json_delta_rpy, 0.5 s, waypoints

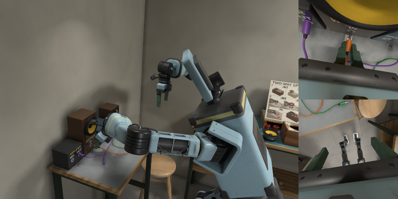R 429 -47 271, 0 0 -100, 0 -100 0, 110. L 680 264 53, 51 2 -86, 5 -100 0, 13. Camera 16 1095 742, 38 -86 -36, -90 -42 6

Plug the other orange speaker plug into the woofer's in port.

{"right": {"position": {"x": 0.1, "y": 0.2, "z": 0.1}}, "left": {"position": {"x": 11.9, "y": 0.8, "z": 0.3}, "rotation": {"roll": -0.1, "pitch": -0.1, "yaw": 0.0}, "grip": 0.00}}
